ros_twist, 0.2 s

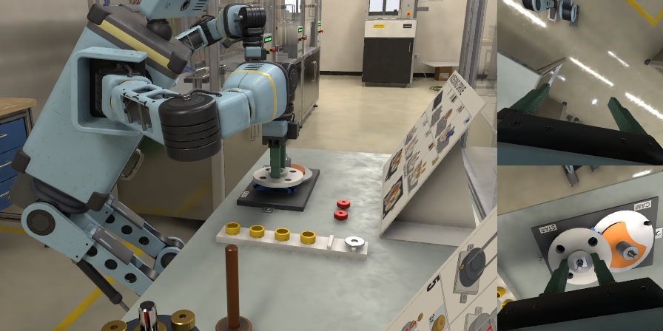R 429 -285 63, 1 1 -100, 33 94 1, 43. L 406 261 176, 0 1 -100, 0 100 1, 110. Base. Camera 310 -1318 422, 5 95 -32, 100 -5 -1

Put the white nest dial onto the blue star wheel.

right_twist: {linear: {x: 0.000, y: 0.000, z: 0.000}, angular: {x: 0.00, y: 0.00, z: 0.00}}
right_gripper: {position: 0.054}
left_twist: {linear: {x: 0.000, y: 0.000, z: 0.000}, angular: {x: 0.00, y: 0.00, z: 0.00}}
left_gripper: {position: 0.110}
cmd_vel: {linear: {x: 0.000, y: 0.000}, angular: {z: 0.00}}
